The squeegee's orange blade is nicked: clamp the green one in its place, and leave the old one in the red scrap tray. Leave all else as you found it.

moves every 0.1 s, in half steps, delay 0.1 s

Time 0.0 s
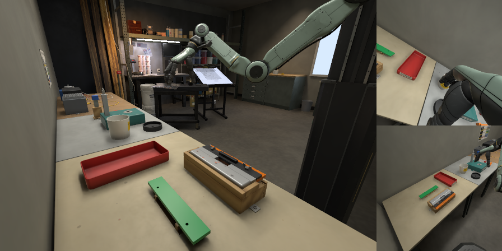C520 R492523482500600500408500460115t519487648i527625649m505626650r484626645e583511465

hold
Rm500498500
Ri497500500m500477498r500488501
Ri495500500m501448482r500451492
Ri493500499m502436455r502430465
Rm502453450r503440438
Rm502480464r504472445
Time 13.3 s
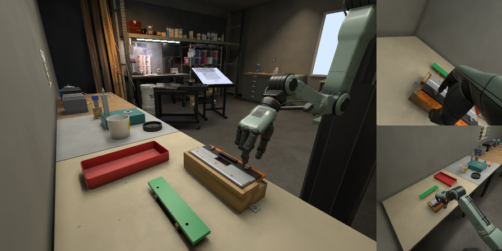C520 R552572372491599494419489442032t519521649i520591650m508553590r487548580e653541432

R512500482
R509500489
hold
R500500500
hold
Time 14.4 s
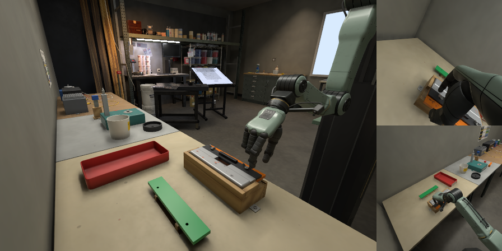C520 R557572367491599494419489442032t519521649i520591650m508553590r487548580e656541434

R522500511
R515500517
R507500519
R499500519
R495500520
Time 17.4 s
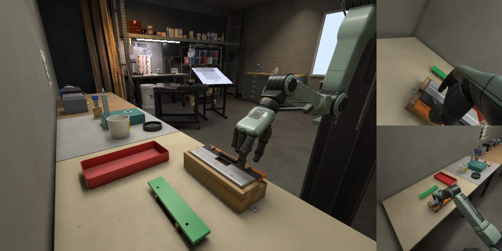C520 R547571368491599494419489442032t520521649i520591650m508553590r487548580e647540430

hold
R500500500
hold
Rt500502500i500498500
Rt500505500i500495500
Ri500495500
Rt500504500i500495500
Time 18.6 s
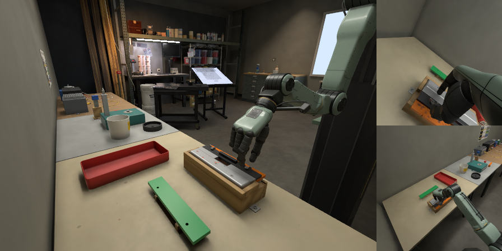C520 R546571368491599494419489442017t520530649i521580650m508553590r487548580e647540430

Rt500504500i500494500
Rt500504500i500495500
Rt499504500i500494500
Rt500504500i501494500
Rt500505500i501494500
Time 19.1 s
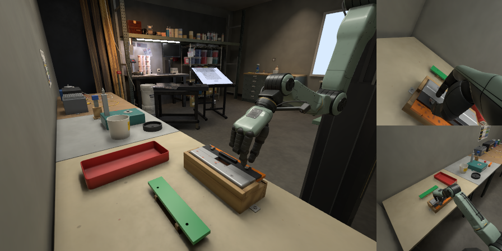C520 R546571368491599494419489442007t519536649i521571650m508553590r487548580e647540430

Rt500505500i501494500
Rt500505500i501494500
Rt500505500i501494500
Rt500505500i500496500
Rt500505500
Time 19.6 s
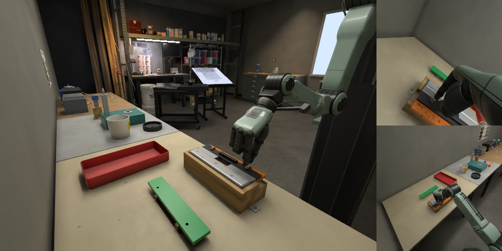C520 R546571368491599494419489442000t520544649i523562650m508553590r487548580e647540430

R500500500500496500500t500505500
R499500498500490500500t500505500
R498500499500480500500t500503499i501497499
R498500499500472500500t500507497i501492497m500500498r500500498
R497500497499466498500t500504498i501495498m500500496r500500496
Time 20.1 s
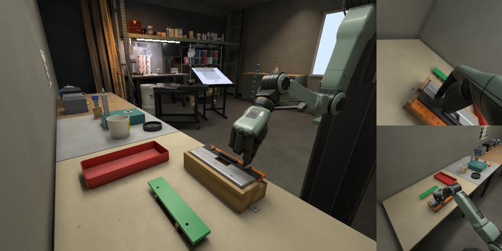C520 R546571367492599493430489429000t520547649i522562650m508553589r487548579e645539429

R497498497499464498500
R497496497500464500500m500500496r500500496
R499496496500464500500m500500496r500501497
R497494497500468500500
R499494496499474498500t500503499
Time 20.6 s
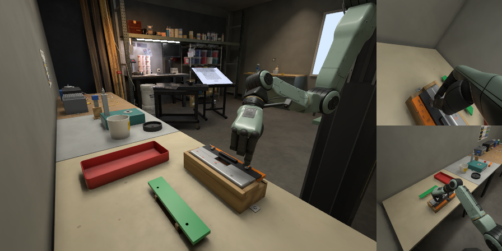C520 R545570366495599491457489410000t520547648i523562650m508553582r487549574e636537428

R499490498499484498500
R500488500500494500500
R500492500500498500500i500497499
hold
Ri501497499
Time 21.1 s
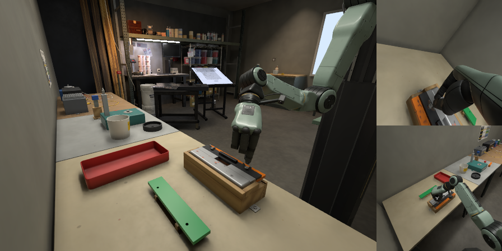C520 R545568366496599490462489408000t519547648i523563650m508553582r487549574e634536428

hold
Rt500502499
R502500501500504500500t500495500i499505501m500500502r500500501
R505500505500508500500t500483501i498519502m500500505r500499504
R510500506500512500500t500475501i497527501m500500507r500499506
R513500509500516500500t500479500i498523499
R516500512500520500500i498513498
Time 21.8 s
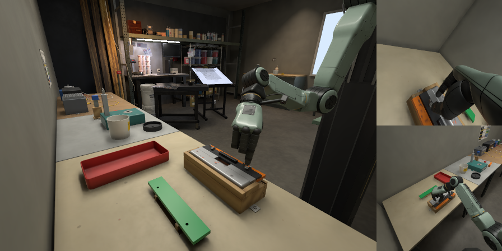C520 R547569367495599491454490412026t519525649i520587651m508553589r487548579e638538429

R518498514500524500500i499505499
R520498513500526500500
R520500513500526500500
R520500513500526500500i500499500
R519500516500526500500t500501500
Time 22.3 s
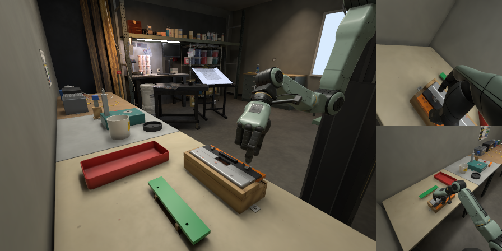C520 R552568371493599492436489424033t519521648i519592650m508553589r487548580e649540432

R518502514502526499500
R515504510501526502500
R513510509501520502500
R510516508500514500500
R508524506500508500500
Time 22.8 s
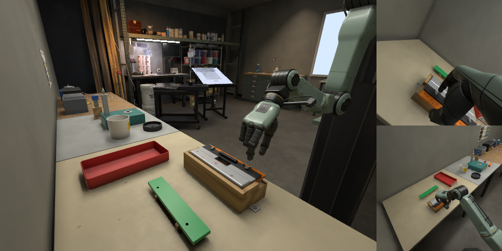C520 R556570374491599494420489440031t519522648i520591650m508553589r487548580e657541435

R505528505502504499500
R505526503
R501518502
R491510506
R482502511
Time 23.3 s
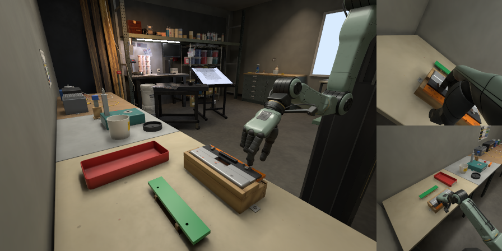C520 R557576375491599495419490443031t519522648i520591650m508553589r487548580e659541436

R475498507
R471500500
R475500492
R477500485i499503500
R487500481i499504500
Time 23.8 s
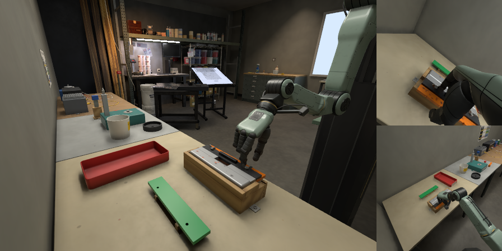C520 R550576376491599494419490443030t519522648i520588650m508553589r487548580e653541433

R494500477
R504500476i500504500
R513500478
R520500482
R526500489
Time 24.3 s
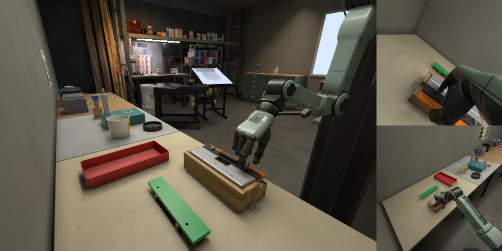C520 R551576370491599495419490443032t519522649i519593650m508553590r487548580e653541432

R529500494
R529500500
R527500509i501495500
R523500517i501493500
R514500521i501492500
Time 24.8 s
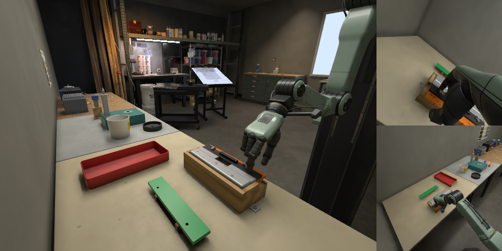C520 R557576370491599494419489443034t519522648i519597650m508553590r487548580e658541435

R505500526i501491500
R495500526i501491500
R486502525
R478502518
R472500512i499500500
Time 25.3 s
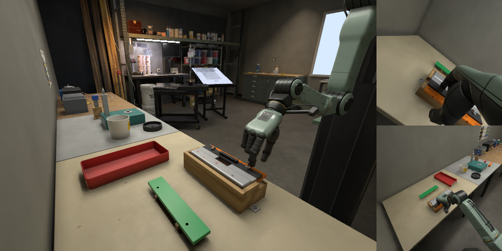C520 R556576376491599494419490442029t519522649i521586650m508553589r487548580e659541435

R470498504i498502500
R470500498i498504500
R477500490i498505500
R481500484i498507500
R490500478i499507500
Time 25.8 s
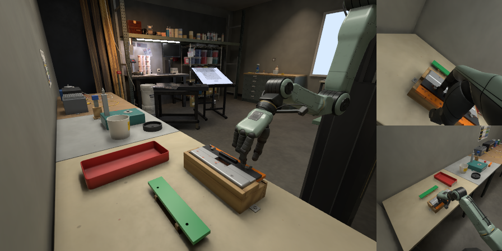C520 R549576375491599495419490443029t519522649i519586650m508553590r487548580e653541433

R500500475i499507500
R510500477
R518500481i500503500
R523500485
R527500491
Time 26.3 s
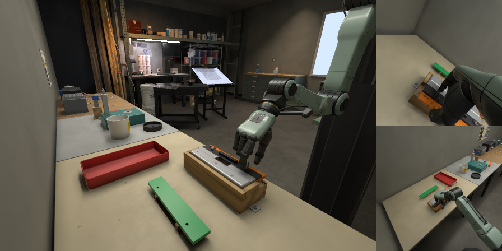C520 R552576370491599495418490443033t519522648i518595650m508553590r487548580e653541432

R528500497
R528500505i501496500
R525500514i501494500
R520500520i502492500
R510500522i501490500
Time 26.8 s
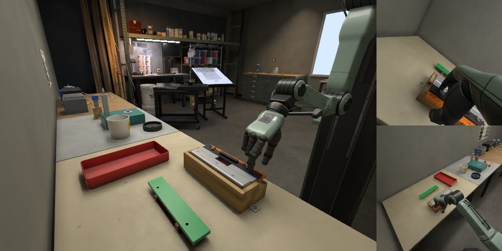C520 R558575370491599494419489443035t519522648i519598650m508553590r487548580e659541435

R499500525i501490500
R488500526i500492500
R481500522
R475500515
R471500508i499501500
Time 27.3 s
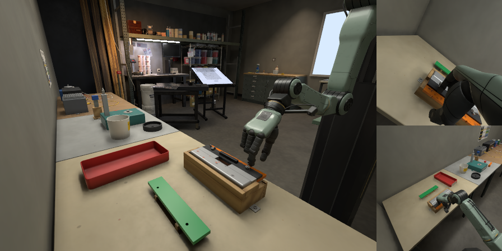C520 R556575376491599494419490442028t519522648i521585650m508553590r487548580e658541435

R469500502i498503500
R472500495i498505500
R479500485i498506500
R486500479i499507500
R496500476i499507500
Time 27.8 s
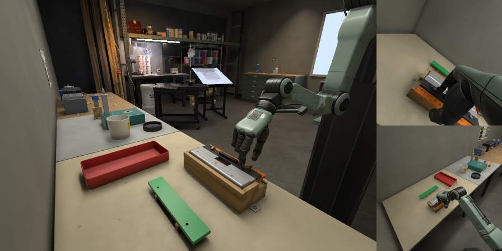C520 R549575374491599494419490443029t519522649i519586650m508553590r487548580e652541433

R504500478i499507500
R513500480i500505500
R520500482
R526500489
R529500494i501499500
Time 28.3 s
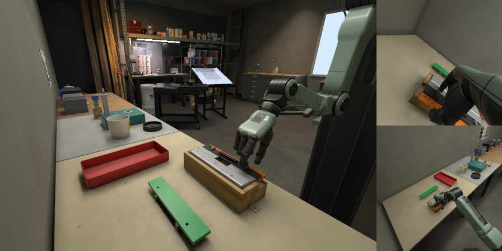C520 R552575369491599495418490443033t519522648i518595650m508553590r487548580e654541433

R529500500i501497500
R527500509i501494500
R521500517i501492500
R514500521i501491500
R505500526i501491500
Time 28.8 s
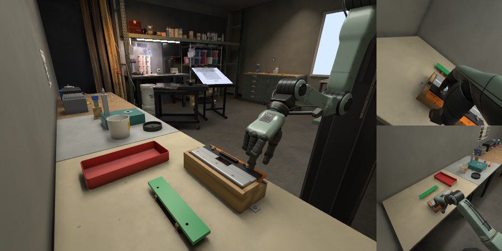C520 R558575371491599494419489443034t519522648i519596650m508553590r487548580e659541435

R493500527i501492499
R483500523
R478500518i500497500
R474500511
R474500503i498502501
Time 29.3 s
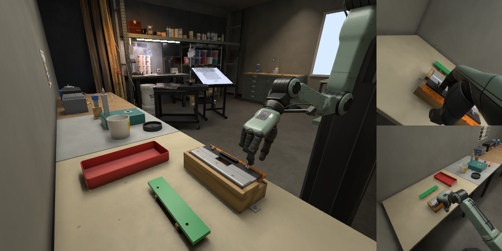C520 R555575376491599494419490442028t519522649i521585649m508553590r487548580e657541435

Ri498504500
Ri498506500
R498502501i498507500
Ri498507500
Ri498507500
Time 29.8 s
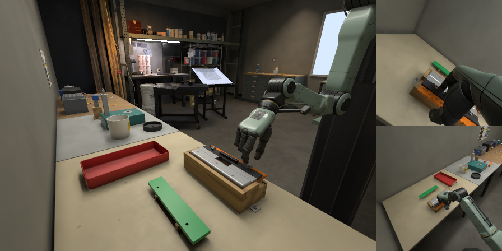C520 R553575376491599494419490443029t519522649i519587649m508553590r487548580e656541434

R498500499i499506501
R491500496i499506501
R481500493
R481500484
R486500479i500502500
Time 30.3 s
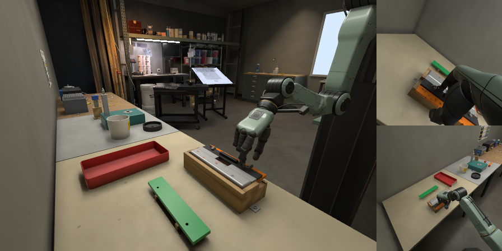C520 R550575376491599494419490443032t519522648i518593650m508553590r487548580e653541433

R496500476
R506500478i501499499
R516500481
R521500484i501497500
R523498492i500497500
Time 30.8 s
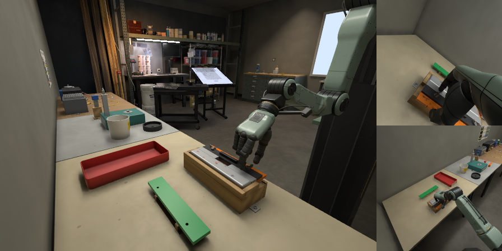C520 R551575370491599495419490443032t519522648i519593650m508553590r487548580e653541432

R526498495
R525500501
R523500508
R518500514
R513500519
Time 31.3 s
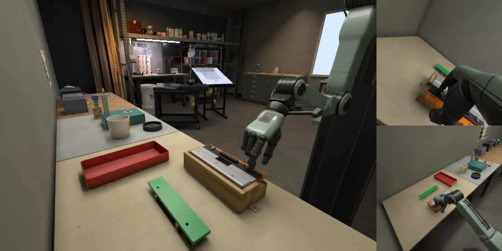C520 R557575370491599494419490443032t519522648i519593650m508553590r487548580e658541435

R506500521i500497500
R496500524i500496500
R487500522i500495500
R480500520
R475500515
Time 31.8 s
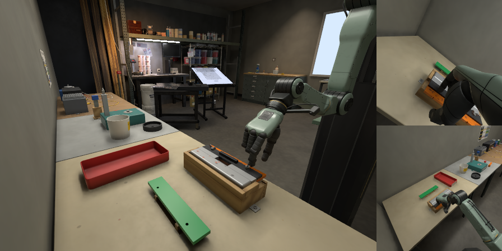C520 R557575375491599494419490442030t519522648i520588650m508553590r487548580e659541435

R472500510
R471500502i499502500
R473500493i498504500
R475500486i498505500
R483500482i498506500
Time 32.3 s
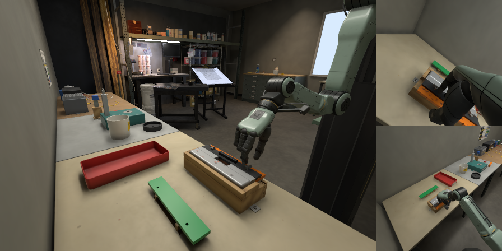C520 R551575376491599494419490443029t519522649i520586650m508553590r487548580e653541433

R492500479i499507500
R500500477i499507501
R507500479
R514500482
R515500488
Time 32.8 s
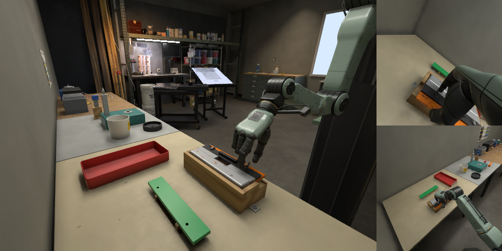C520 R550575371491599495419490443033t519522649i518594650m508553590r487548580e652541432

R516500491i501499500
R515500494
R512500497i501497499
R508500498i501496499
Ri501495499
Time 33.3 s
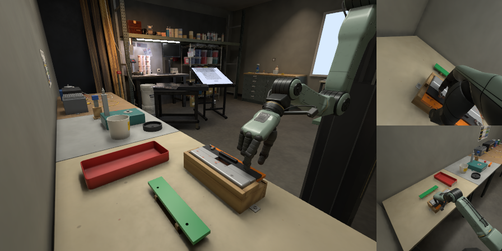C520 R553575369491599495419490443033t519522648i519595650m508553590r487548580e654541433

R491500496i501495500
R476500494i501494500
R463498500i501496500
R458496507i500500501
R467496507i499502500
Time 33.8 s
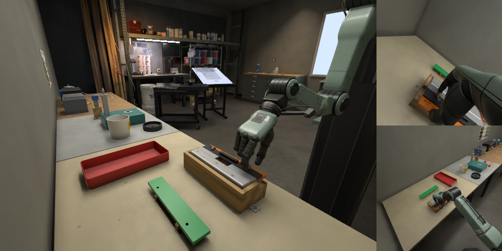C520 R547575368492599495419490443030t519522648i520589650m508553590r487548580e648540430

R477498506
R488498503
hold
hold
Rt500501500i500499500
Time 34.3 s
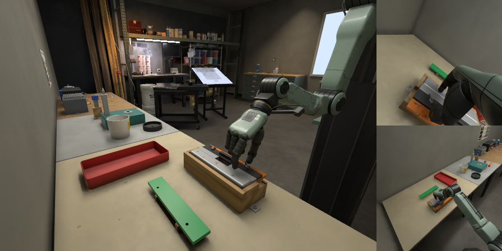C520 R543574369491599495419490443031t519522649i519591650m508553590r487548580e646540429

Rt500505500i500495500
hold
Rt500504500i500495500
Rt500504500i500495500
hold
Rt500504500i501495500
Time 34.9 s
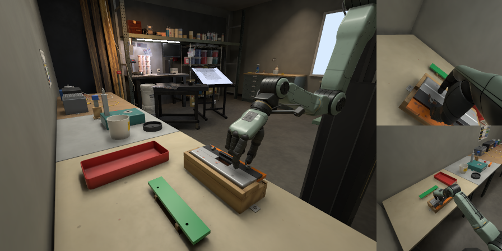C520 R544574369491599495419490443022t519528649i520585650m508553589r487548580e646540429

Rt500504500i501495500
Rt500504500
Rt500504500i500496500
Rt500504500i500496500
Rt500504500i500496500
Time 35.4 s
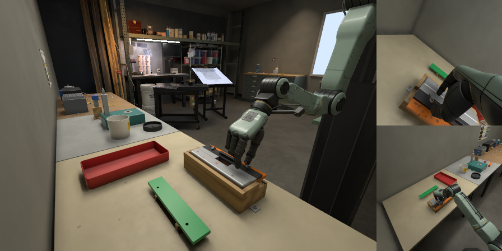C520 R544574369491599495419490443014t520533649i521578650m508553589r487548580e646540429

Rt500499500i500495500
Ri500495500
Ri501495500
Ri501495500
Ri501495500
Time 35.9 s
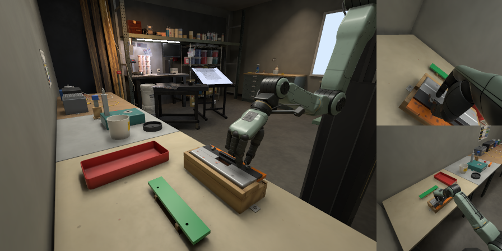C520 R543574369491599495419490443010t519532649i522571650m508553589r487548580e646540429

Ri500495500
Ri500495500
Ri500495500
Rt500505499i500497499
Rt500510498i501493497m500500498r500500498
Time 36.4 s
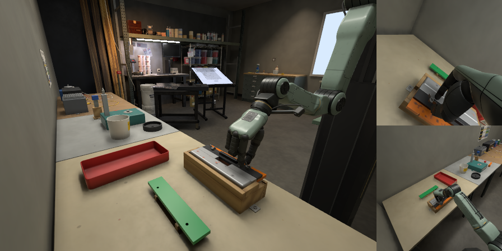C520 R544574369491599495419490443007t519532649i522564651m508553589r487548580e646540429

Rt500502500i500499500m500500501r499500500
Rt501506499i501496499m500500499r500500499
Rt501510497i501492497m500500496r500501497
Rt501515496i502487495m500500496r500500496
Rm500500496
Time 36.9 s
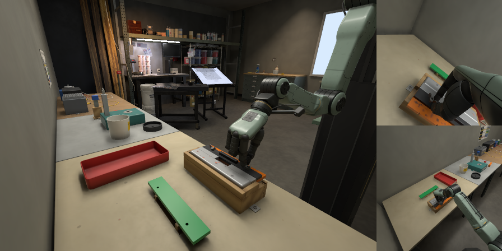C520 R544574369491599495419490443000t520538648i523557648m508553586r487549577e646540430

R499498498498496501500m500500496r500500497
R499498498500490500500t501512497i502489496r500500497
R499498498500482500500t502513497m500500496r500501497
R499500498500472500500i502488495m500500496r500501497
R499500496499466498500t502516496i502486494r500501497
